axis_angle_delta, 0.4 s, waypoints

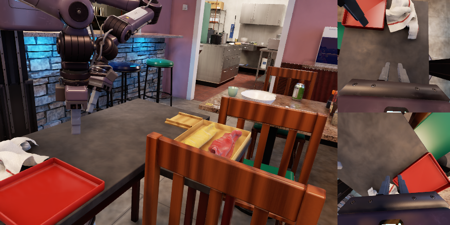R 467 -126 113, -8 1 -100, 80 -59 -7, 22. L 357 6 108, 0 -44 -90, -100 -1 0, 22. Base. Camera 964 -519 379, -46 82 -33, 85 51 8

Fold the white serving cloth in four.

right position: -1.4 -4.9 -0.8; rotation: -0.39 0.25 -0.89 26.5
left position: -6.4 -12.4 -3.6; rotation: -1.00 0.03 -0.01 7.7
base: 0.0 0.0 0.0
